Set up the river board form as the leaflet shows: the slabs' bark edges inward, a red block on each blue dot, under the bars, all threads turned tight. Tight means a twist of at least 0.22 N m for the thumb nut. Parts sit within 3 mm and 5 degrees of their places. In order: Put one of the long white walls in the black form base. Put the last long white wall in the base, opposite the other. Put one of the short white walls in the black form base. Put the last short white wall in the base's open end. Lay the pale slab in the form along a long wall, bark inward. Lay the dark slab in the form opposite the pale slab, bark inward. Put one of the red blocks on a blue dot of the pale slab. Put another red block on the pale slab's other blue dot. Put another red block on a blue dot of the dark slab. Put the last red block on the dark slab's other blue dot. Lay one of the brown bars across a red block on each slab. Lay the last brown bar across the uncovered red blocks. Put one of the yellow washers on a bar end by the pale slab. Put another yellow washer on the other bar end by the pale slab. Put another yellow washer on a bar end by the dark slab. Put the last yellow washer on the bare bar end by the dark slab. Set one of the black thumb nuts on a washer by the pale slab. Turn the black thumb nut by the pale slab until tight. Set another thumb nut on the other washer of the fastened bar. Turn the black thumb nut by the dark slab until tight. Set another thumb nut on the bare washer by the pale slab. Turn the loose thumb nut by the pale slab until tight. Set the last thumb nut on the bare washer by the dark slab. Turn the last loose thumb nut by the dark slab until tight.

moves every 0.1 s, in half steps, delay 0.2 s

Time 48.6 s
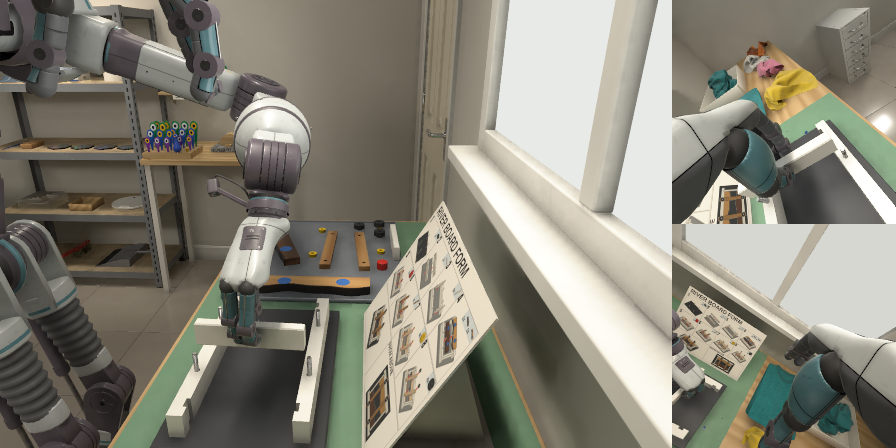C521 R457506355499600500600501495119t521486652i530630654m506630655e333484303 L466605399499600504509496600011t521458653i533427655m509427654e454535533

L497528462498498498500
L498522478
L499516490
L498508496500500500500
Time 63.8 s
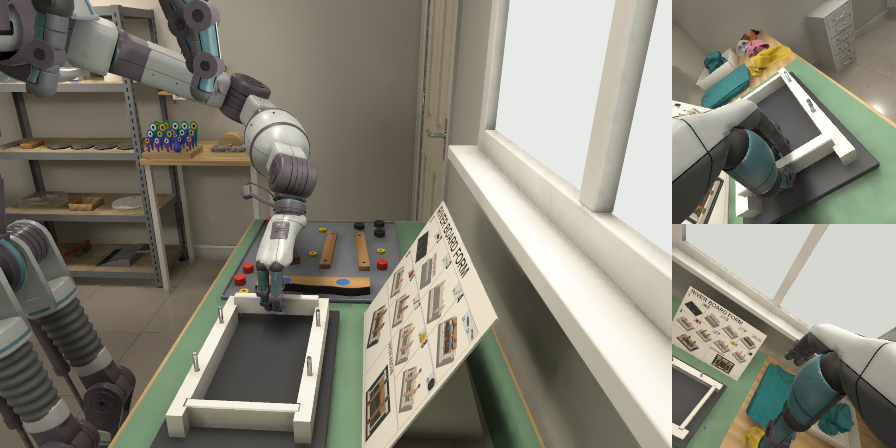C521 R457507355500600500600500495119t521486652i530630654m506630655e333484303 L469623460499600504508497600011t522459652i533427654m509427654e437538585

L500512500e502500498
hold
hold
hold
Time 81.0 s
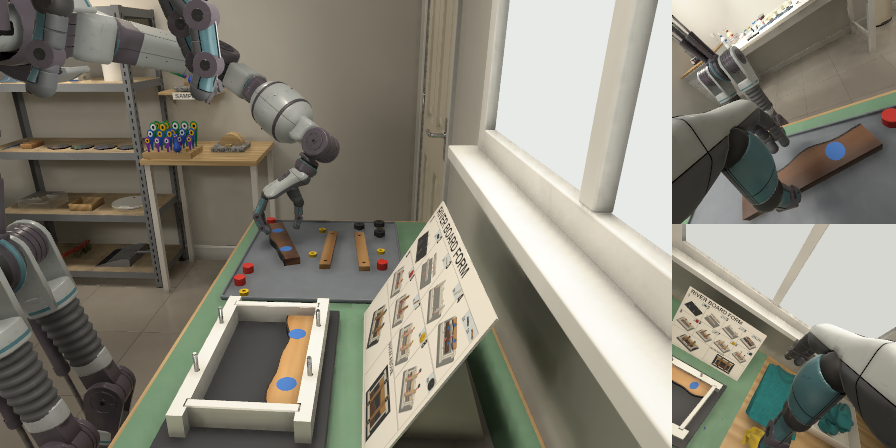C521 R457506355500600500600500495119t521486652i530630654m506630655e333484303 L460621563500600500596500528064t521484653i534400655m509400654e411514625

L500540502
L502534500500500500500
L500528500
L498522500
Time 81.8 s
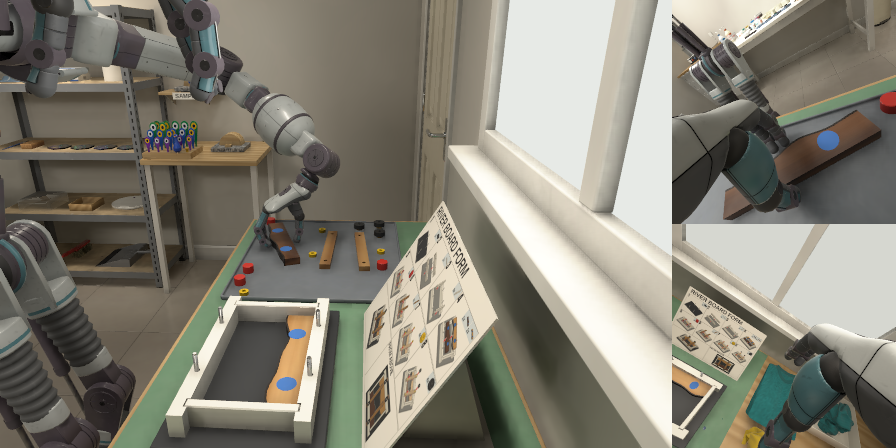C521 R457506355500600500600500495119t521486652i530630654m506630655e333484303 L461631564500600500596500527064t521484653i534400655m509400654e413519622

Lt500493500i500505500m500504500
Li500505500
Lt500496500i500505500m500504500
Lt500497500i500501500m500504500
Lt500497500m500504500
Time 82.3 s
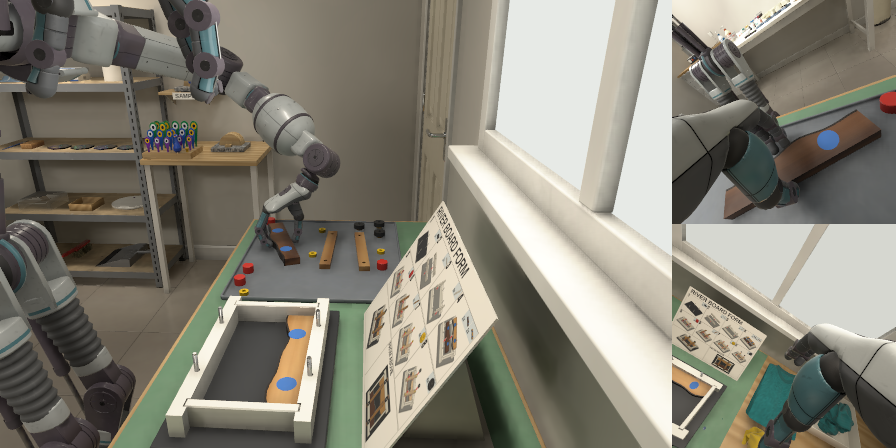C521 R457506355500600500600500495119t521486652i530630654m506630655e333484303 L460631564500600500596500527054t521478653i534404655m509404654e413519622

Lt500502500m500504500
Lm500504501
Lm500504501
Lm500505500
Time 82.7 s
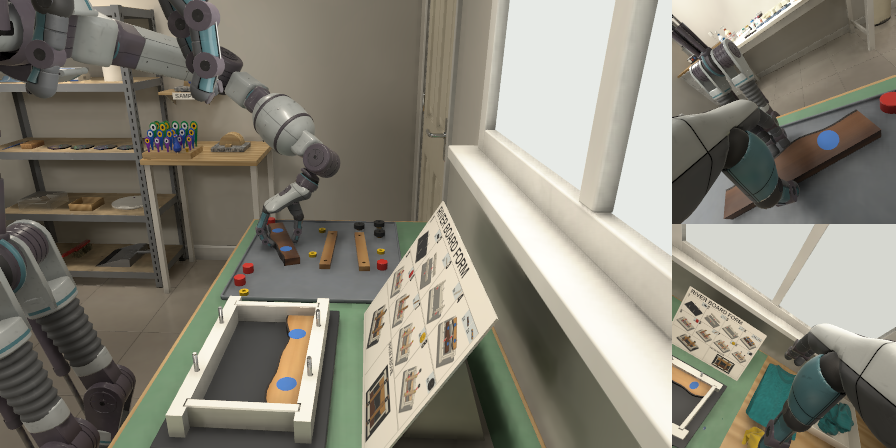C521 R457506355500600500600500495119t521486652i530630654m506630655e333484303 L461631564500600500596500527052t521479653i534404655m509409654e413519622

L500500500t500496500i500502500m500502499
Lt501487499i499507499m500505498
Lt502478497i499510499m500508497
Lt502477495i499511498m499510496
Lt502476495i499513498m499512496
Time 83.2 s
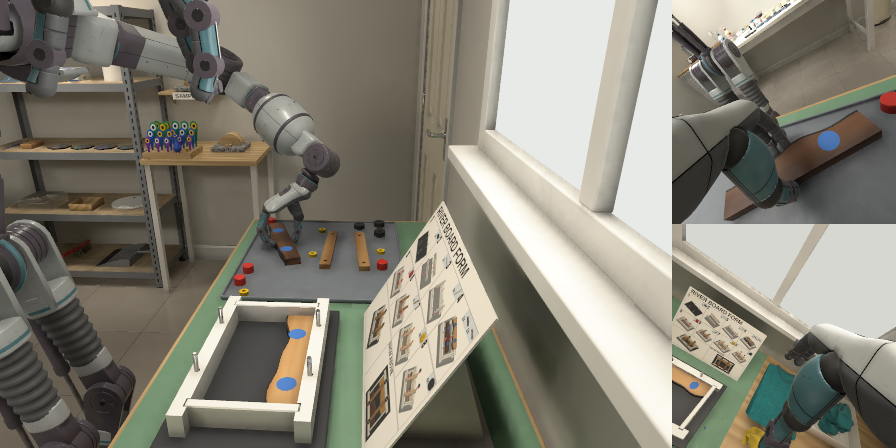C521 R457506355500600500600500495119t521486652i530630654m506630655e333484303 L461631564500600500596500527046t521476653i534406654m509412654e413519622

hold
Lm500512497
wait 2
L501486490500494500500
L500472478500488500500
L501466462500478500500e500484504
L500470446500468500500
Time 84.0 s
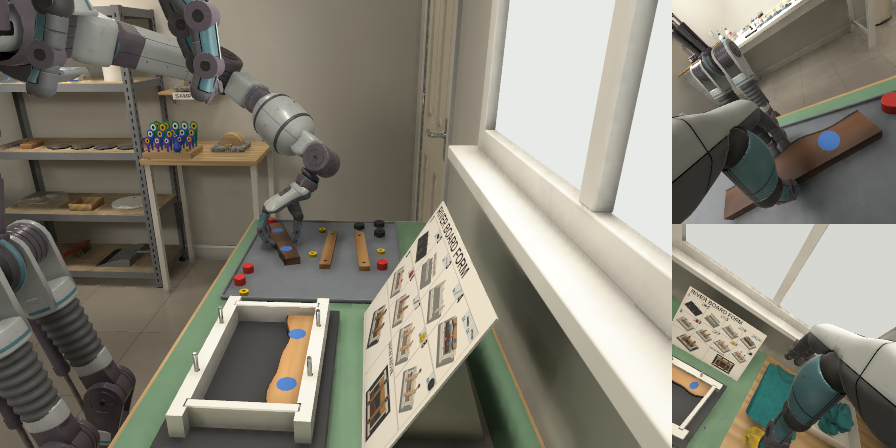C521 R457507355499600500600501495119t521486652i530630654m506630655e333484303 L461629562500600500595500530046t521476653i534407654m509412654e412518622

L501472436500462500500
L501476434498462502500
L501478436498462502500
L501480436498460500500e498496504
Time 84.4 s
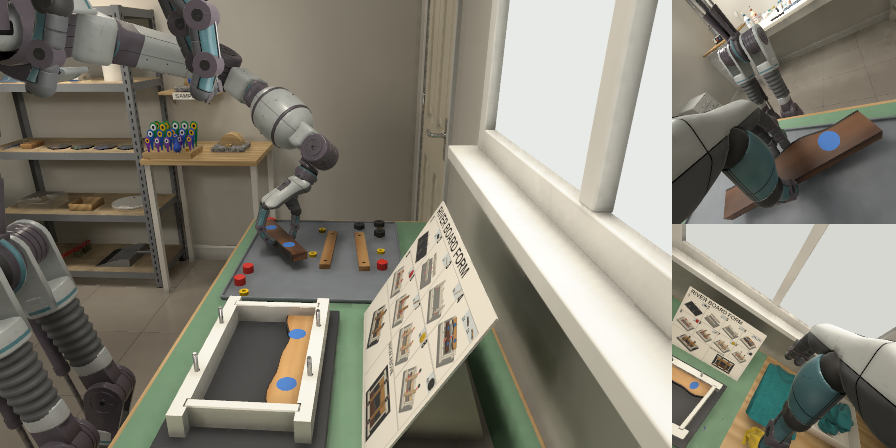C521 R457507355500600500600501495119t521486652i530630654m506630655e333484303 L461623549500600501584500554046t521476653i534407654m509412654e412517623

L501480436498460500500e498494504
L501480434498460500500e498498504
L501478434498460500500e496498504
L499480436498462500500e498498502
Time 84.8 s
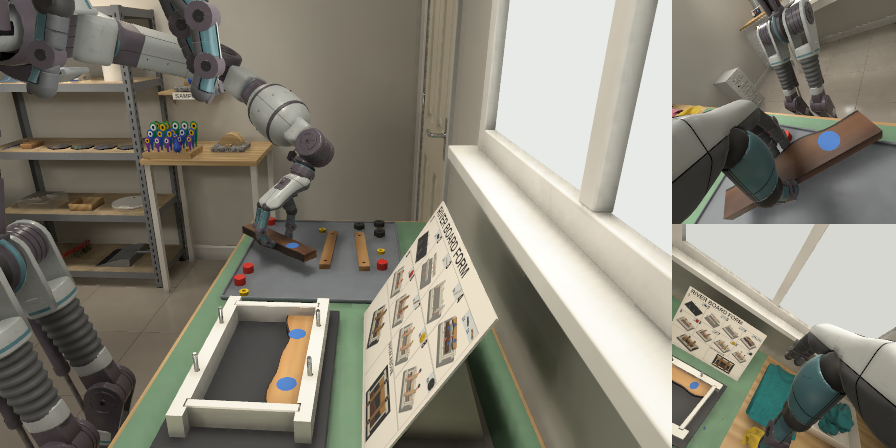C521 R457506355500600500600500495119t521486652i530630654m506630655e333484303 L461619535499600501565500576046t521476653i534407654m509412654e412517623

L501480436498462498500
L501482436498460500500
L501482434498460500500
L503480434498462498500
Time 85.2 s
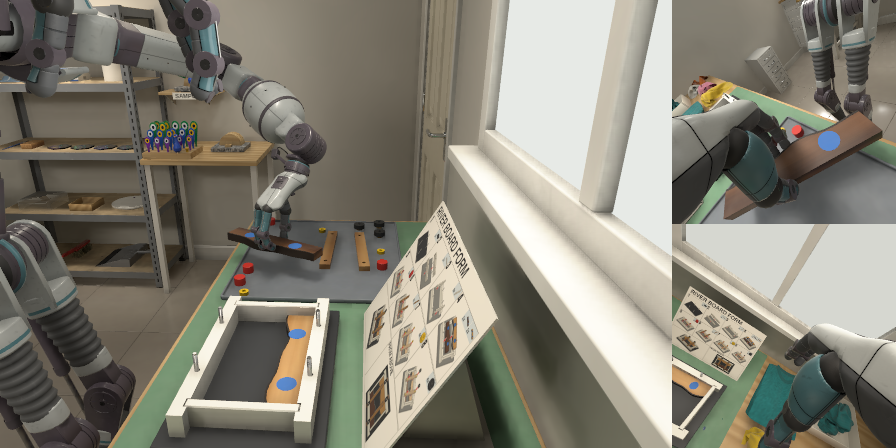C521 R457506355500600500600501495119t521486652i530630654m506630655e333484303 L461615523499600501545500590046t521476653i534407654m509412654e413516623

L501482434498462498500e510492495
L501482434498460498500e515490491
L499484434498460500500e517492489
L501482434498462500500e519494485
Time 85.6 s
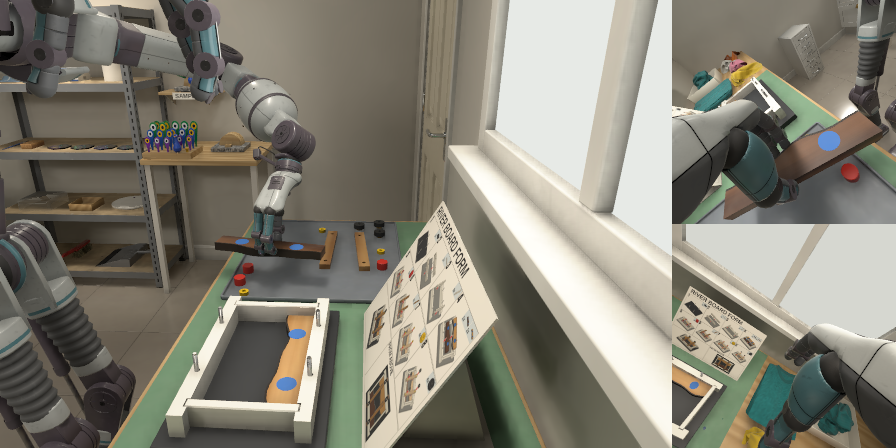C521 R457507355499600500600501495119t521486652i530630654m506630655e333484303 L461611507499600501514499599046t521476653i534407654m509412654e415515621

L501484434498462498500
L501484434498460498500
L499486434498460498500
L501484434498462498500
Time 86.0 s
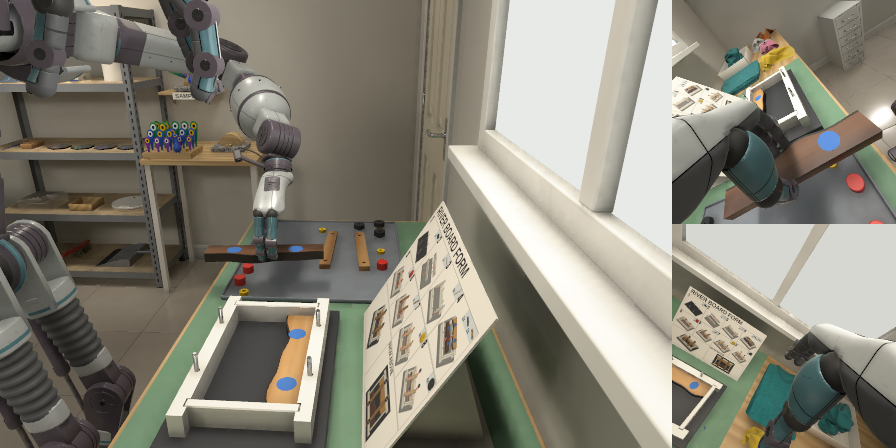C521 R457506355500600500600500495119t521486652i530630654m506630655e333484303 L462608495499600500489500599046t521476653i534407654m509412654e420515617

L501484432498462498500
L501486434500460498500
L501486434500460498500
L501486434498460498500
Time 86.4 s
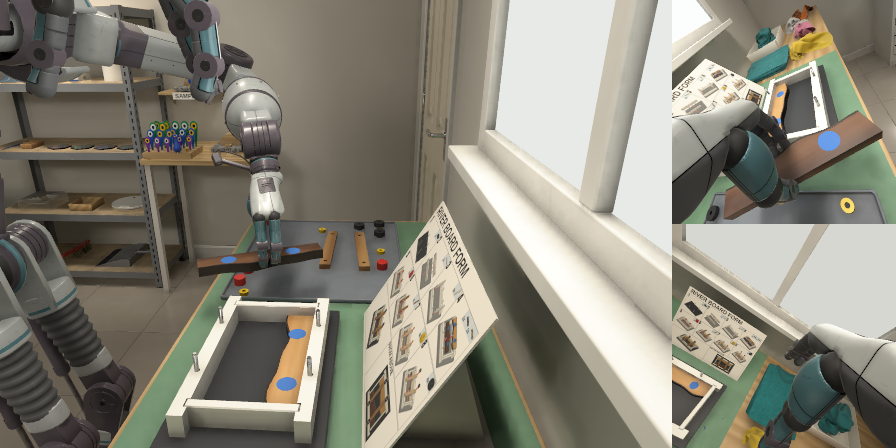C521 R457506355499600500600501495119t521486652i530630654m506630655e333484303 L462605480499600500458499591046t521476653i534407654m509413654e424522611

L503490434498460498500e526554446
L501494434500462498500e529554436
L501498432500462498500e529556428
L501502432500460498500e528558422
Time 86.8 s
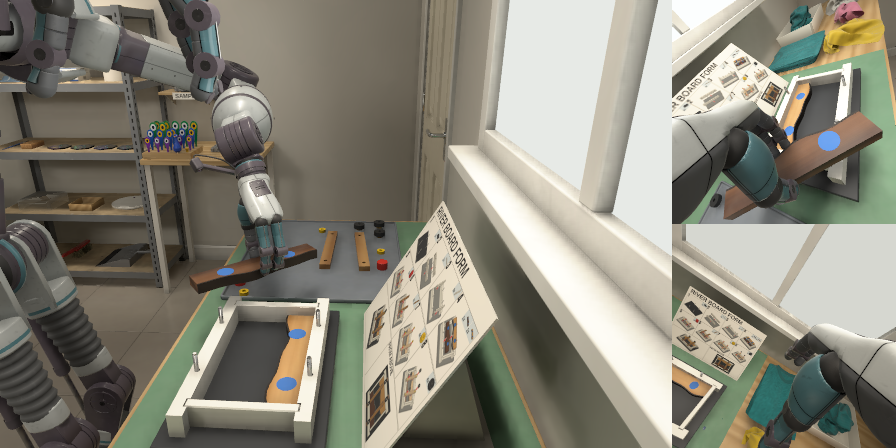C521 R457507355499600500600501495119t521486652i530630654m506630655e333484303 L462603468499600499436500577046t521476653i534407654m509412654e430533600

L501504432500460498500e526558416
L501504434500460498500e524556412
L501504434500462496500e523552405
L499506434502462498500e521550401
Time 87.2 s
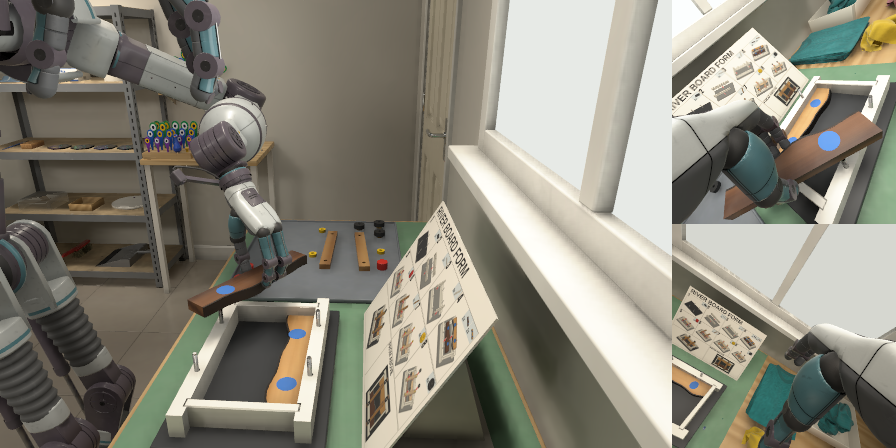C521 R457506355500600500600500495119t521486652i530630654m506630655e333484303 L462604452499600499415500553046t521476653i534407654m509412654e435545583

L499512432502460498500e516550395
L501520432500460498500e510548394
L500532438500464498500
L500538446502468498500
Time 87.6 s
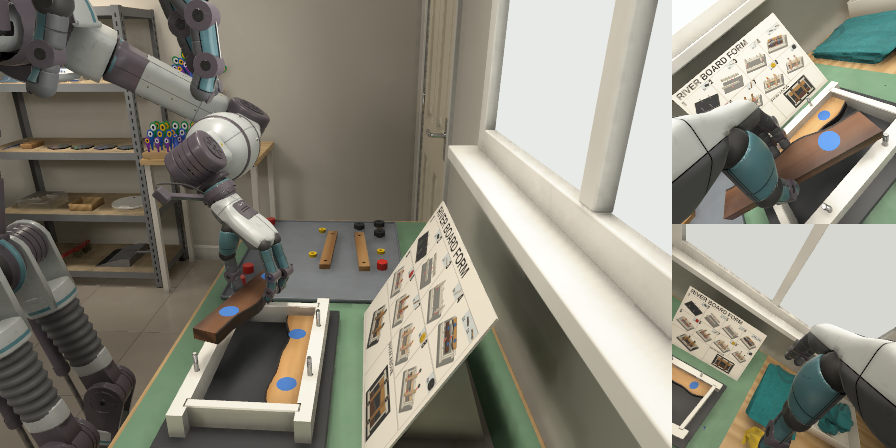C521 R457506355500600500600500495119t521486652i530630654m506630655e333484303 L462606440500600499405500530046t521476653i534407654m509412654e438555562

L499536458502476498500
L498528470500482498500
L499516484
hold
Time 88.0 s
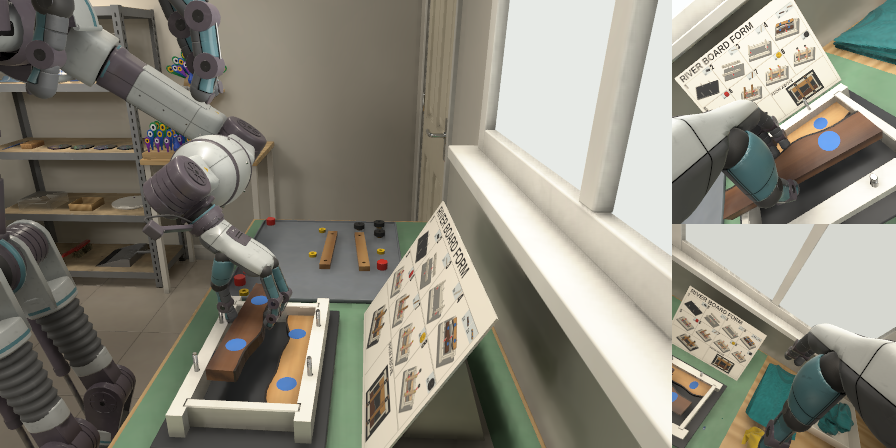C521 R457506355500600500600500495119t521486652i530630654m506630655e333484303 L462614429500600500400500508046t521476653i534407654m509413654e436563547

hold
Lt501476495i499512498m499511497
hold
L496500498
